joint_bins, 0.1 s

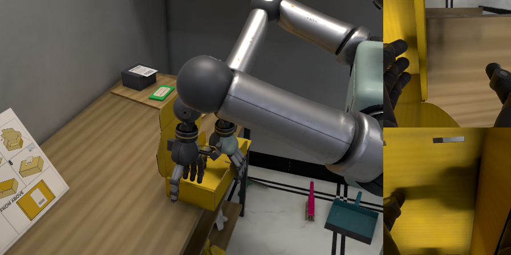R joints 112 15 -129 112 -52 7 5, 459 -76 17, 2 1 -100, -100 5 -2, 108, tips 0 -64 145, 23 61 147, 0 62 146, -23 61 147. L joints 115 15 -121 101 -71 17 76, 514 116 93, 1 16 -99, 8 98 16, 98, tips 0 60 145, 23 -55 147, 0 -56 147, -23 -56 147. Torso joints 687. Base. Camera 201 864 799, 30 -79 -54, -94 -35 -2

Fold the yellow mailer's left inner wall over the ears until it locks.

128 128 128 128 128 128 128 186 128 128 128 128 128 128 128 128 128 128 128 128 131 134 127 129 127 130 122 201 128 128 128 128 128 128 128 128 128 128 128 128 128 128 128 128
